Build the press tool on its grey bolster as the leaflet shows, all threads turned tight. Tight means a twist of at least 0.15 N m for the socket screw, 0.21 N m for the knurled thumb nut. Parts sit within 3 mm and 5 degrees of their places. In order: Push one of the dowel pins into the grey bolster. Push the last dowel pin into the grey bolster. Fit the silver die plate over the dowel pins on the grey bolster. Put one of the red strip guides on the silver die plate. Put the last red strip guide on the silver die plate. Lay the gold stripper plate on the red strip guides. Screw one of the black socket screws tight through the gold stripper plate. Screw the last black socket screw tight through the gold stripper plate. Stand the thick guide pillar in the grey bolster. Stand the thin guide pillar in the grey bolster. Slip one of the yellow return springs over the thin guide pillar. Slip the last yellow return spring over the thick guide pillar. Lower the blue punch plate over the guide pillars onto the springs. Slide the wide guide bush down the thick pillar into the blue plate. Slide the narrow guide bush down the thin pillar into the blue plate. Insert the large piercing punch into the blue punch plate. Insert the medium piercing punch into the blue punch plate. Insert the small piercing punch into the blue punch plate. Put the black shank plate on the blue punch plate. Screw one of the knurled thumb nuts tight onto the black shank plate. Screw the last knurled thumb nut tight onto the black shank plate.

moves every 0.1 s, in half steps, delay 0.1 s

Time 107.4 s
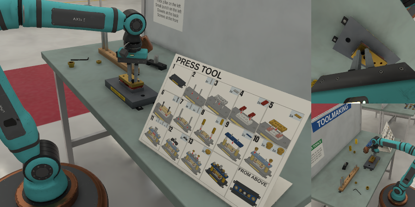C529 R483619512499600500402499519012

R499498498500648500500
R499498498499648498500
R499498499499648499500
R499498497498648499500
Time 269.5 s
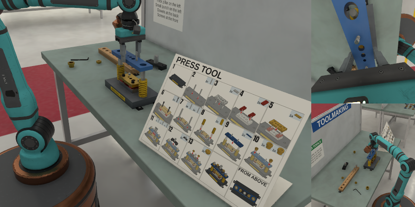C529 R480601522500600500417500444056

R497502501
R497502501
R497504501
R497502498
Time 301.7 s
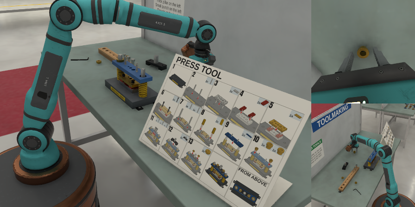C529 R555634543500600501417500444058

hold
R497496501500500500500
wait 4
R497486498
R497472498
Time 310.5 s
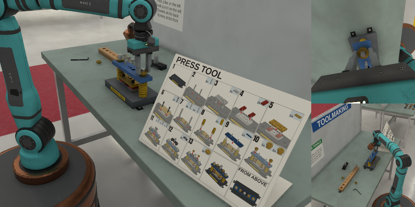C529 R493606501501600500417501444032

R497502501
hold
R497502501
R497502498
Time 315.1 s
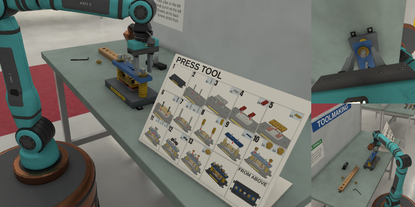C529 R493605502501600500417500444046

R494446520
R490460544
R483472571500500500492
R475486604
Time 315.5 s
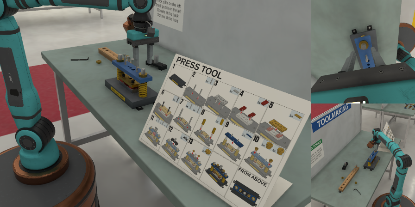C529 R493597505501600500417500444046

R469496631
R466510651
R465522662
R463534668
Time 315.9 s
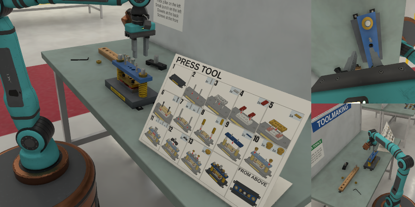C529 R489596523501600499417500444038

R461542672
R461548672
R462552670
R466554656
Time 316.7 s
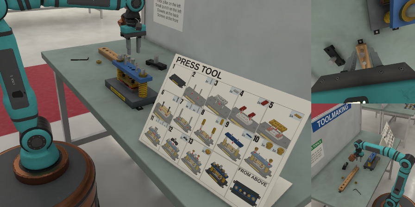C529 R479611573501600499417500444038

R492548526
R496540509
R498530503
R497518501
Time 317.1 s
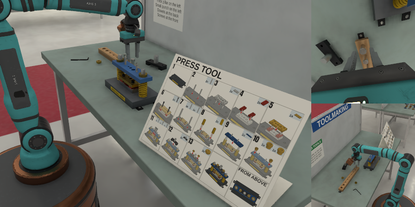C529 R478620580501600499417500444038

hold
R498502499
hold
hold
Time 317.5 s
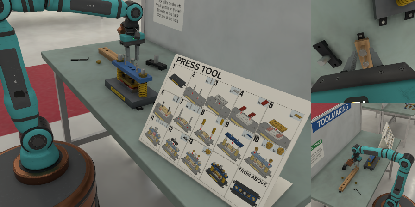C529 R478622580501600500417500444038

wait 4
R499498497500502500473
hold
hold
R498498499
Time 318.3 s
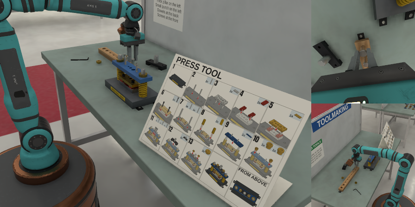C529 R478622580501600500417500445021

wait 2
R498484499
R498470499
R498452499
R497440498
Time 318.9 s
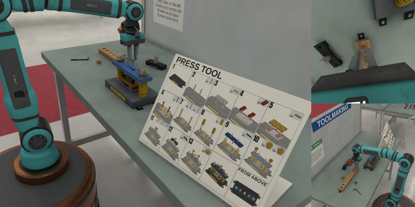C529 R478621580500600500416500445021

R498428489
R500422474
R502420446
R506420418
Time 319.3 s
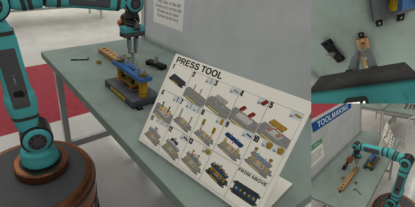C529 R478611578501600500416500445021

R507422385
R510426358
R510432339
R511442330
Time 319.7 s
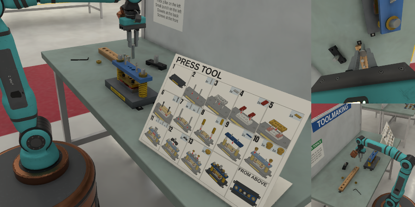C529 R479599563501600500417501445021

R512456329
R512470333
R510484351
R506496375
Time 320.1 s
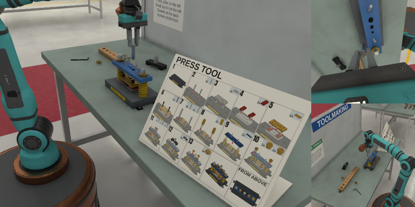C529 R482591536501600501417501445021

R504504407
R503510437
R501512465
R498512484
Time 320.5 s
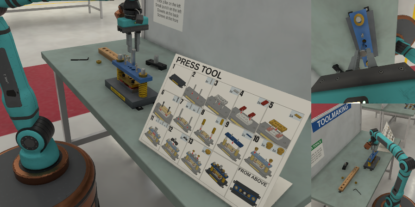C529 R483591519501600500416500445021

hold
hold
hold
R498498499
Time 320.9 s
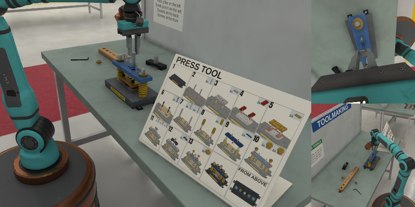C529 R483593517500600500416500445021

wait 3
R497498501
R497502501
R496506499
R496508499
R496508499
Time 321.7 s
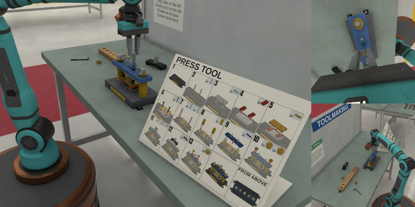C529 R483594517500600500416500445021

R497510501
R497510501
R498512499
R498512499
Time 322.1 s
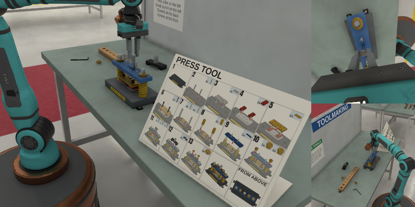C529 R483596517500600499416500445021

R498512499
R498512499
R498512499
R498512499
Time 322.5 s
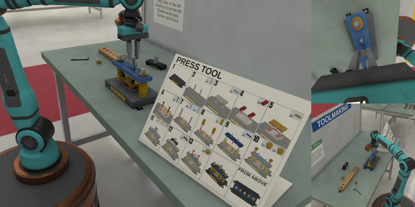C529 R483598517500600500416500445021

R498512499
R500512500
R500514500
R500514500
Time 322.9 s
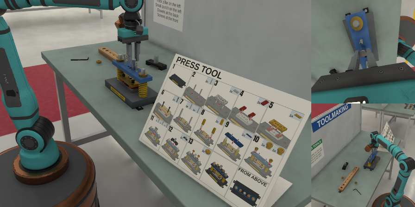C529 R483600517500600500416500445021

R500514500
R500512500
R500512500
R500512500
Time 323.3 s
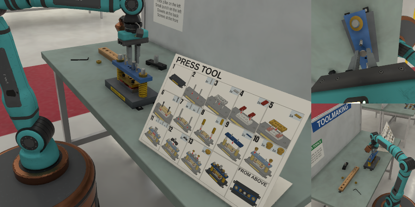C529 R483603517500600499416500445021

R500512500
R498514499
R498514499
R498514499
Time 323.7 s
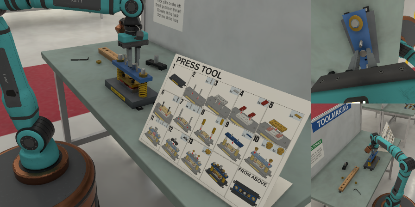C529 R483605518500600499416500445021

R500512500
R500512500
R500510500
R500512500
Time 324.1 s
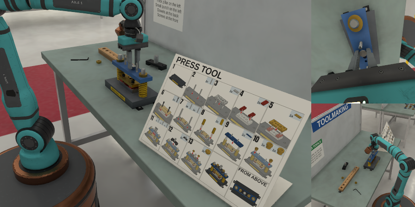C529 R483607517500600499416500445021

R500508500
hold
hold
R498498499
R498498499500500500500
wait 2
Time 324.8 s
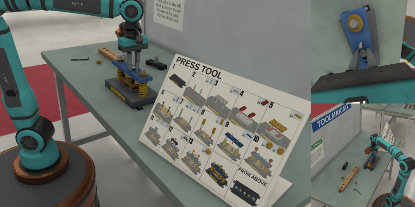C529 R483609518500600499416500445021

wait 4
R498498499500500500510
hold
R498500499501500498500
R497502501
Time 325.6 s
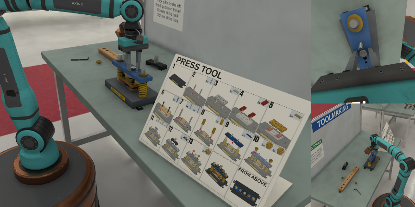C529 R483609518500600499416499445031

hold
hold
R497498501
R497488501
R497476501
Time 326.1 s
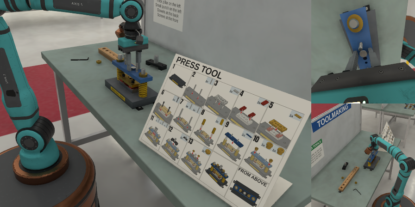C529 R483609518501600499416500445031

R497460501
R497450505
R497444519
R492446541500500500503
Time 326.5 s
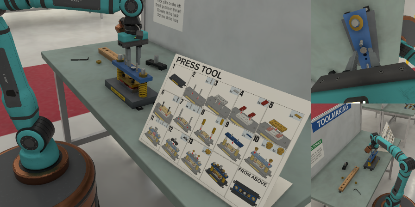C529 R483603518501600500416500445031

R486454572
R481466600
R476484630
R473500650
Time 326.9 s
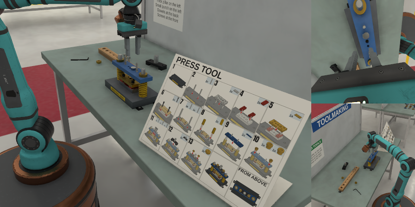C529 R481597530501600499416500445034

R470520665502498501500
R468534671
R469546672
R470554670
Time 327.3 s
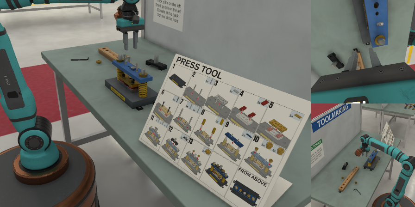C529 R477600556500600499417500445034

R471558657
R475560640
R479562609
R484562581
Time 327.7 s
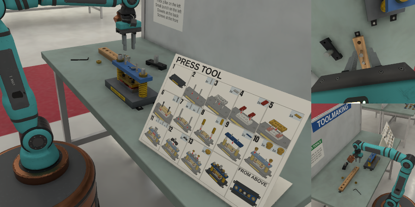C529 R473609580500600499417500445034

R489558548
R493554524
R496546509
R498536503
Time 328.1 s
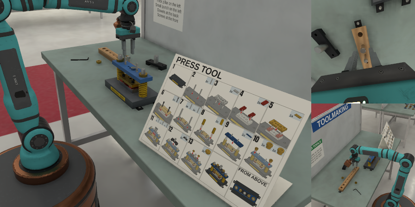C529 R472618588500600499417500445034

R499522502
hold
R498502499
hold
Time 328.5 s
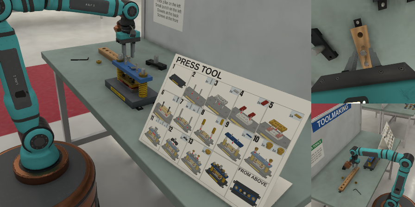C529 R472622589500600500417500444034

hold
R498498499500500500475
hold
hold
hold
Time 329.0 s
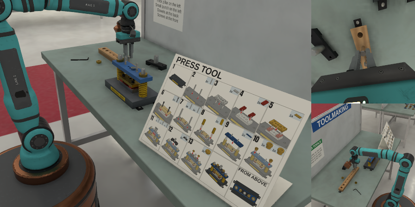C529 R472622589500600500417500444017

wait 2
R498486499
R498472499
R498454499
R498440496
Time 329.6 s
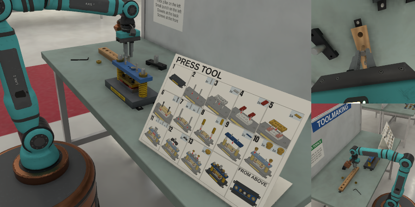C529 R472620589500600500417500444017

R499428490
R501418477
R503414452
R507410425
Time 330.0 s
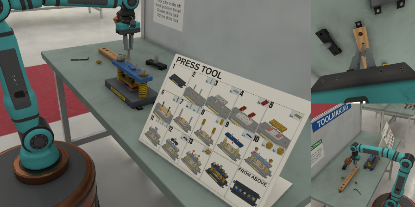C529 R472609587500600500417500444017

R511410390
R513410362
R516414342
R518420332
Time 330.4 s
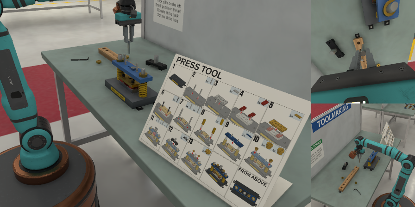C529 R474595570500600501417500444017

R519428327
R517440326
R515458337
R514480353
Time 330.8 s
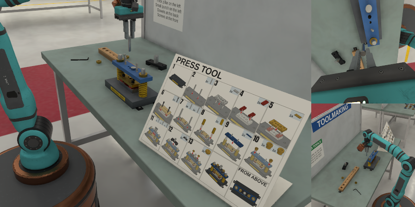C529 R477584543500600501417501444017

R511504382
R509524410
R506538444
R502546468
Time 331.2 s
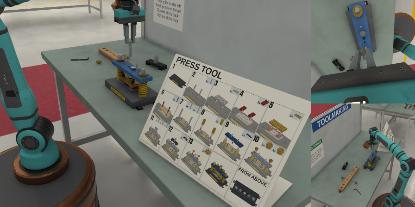C529 R479585525500600500417500444017

R500546486
R497540493
R497524498
R497512501
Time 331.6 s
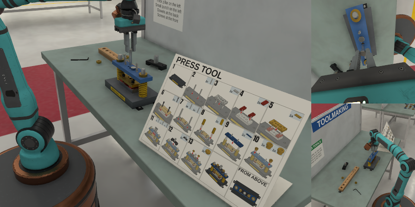C529 R480592522500600500417500444017

hold
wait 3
R498498499
R498500499
R498504499
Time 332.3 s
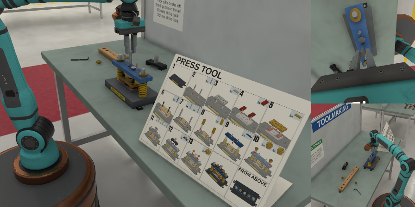C529 R480593522500600500417500444017

R498508499
R497510501
R497512501
R497512501
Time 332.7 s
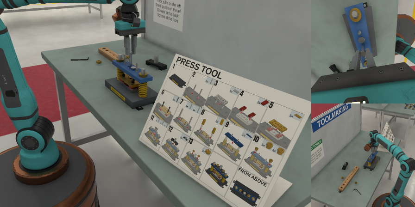C529 R480595522500600500417500444017

R498512499
R498512499
R498512499
R497512498
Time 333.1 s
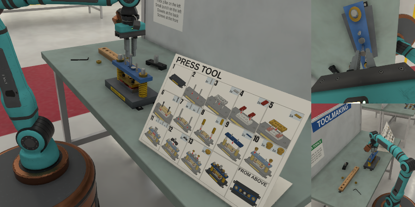C529 R480597522500600500417500444017

R497512498
R497512498
R498512499
R498512499
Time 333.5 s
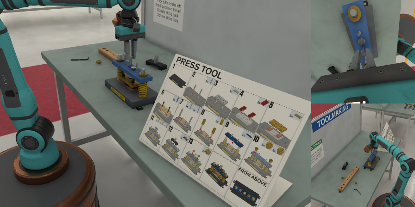C529 R480599522500600500417500444017

R498512499
R498512499
R498512499
R498512499
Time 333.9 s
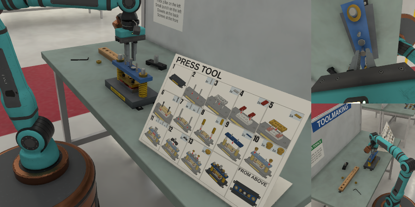C529 R480602522500600500417500444017

R498512499
R498514499
R498512499
R498512499
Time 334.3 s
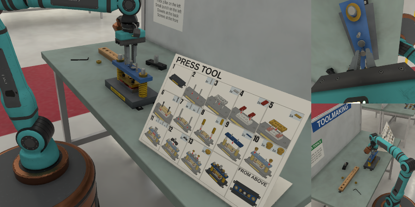C529 R480604522500600500417500444017

R498512499
R498514499
R498514499
R498512499
